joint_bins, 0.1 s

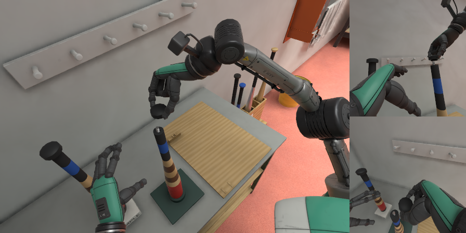R joints 149 15 -82 53 -72 82 -121, 567 31 510, -2 54 -84, 100 1 -1, 24, tips 15 18 124, 15 70 125, 6 45 63, -10 42 56, -22 42 51. L joints 80 75 -31 124 70 -31 60, 541 163 412, 55 -71 -44, -66 -5 -75, 96, tips 15 12 123, 21 -106 124, 4 -106 125, -13 -107 122, -28 -104 102. Torso joints 143. Base. Camera 265 175 839, 57 -35 -75, -63 -77 -11

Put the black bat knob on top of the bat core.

128 127 128 127 128 128 128 24 128 128 128 128 128 128 128 128 128 128 128 128 128 128 128 128 129 128 128 128 128 128 255 128 128 128 128 128 128 128 128 128 128 128 128 128 128 128 128 128 128 128
